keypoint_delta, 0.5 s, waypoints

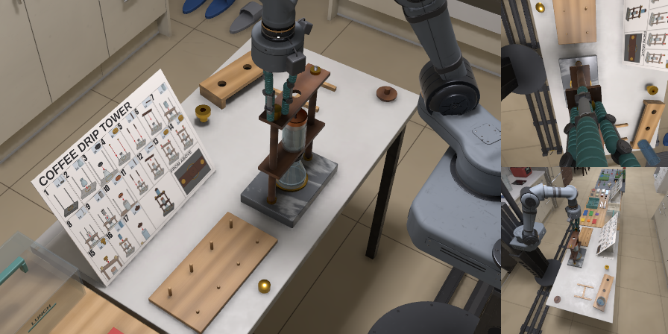R 52 1035 1090, 0 100 0, -100 0 -6, 27. Base. Camera 1369, 0 74 67, 100 0 0

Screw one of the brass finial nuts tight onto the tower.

R500501501487500471513500525 B500500500
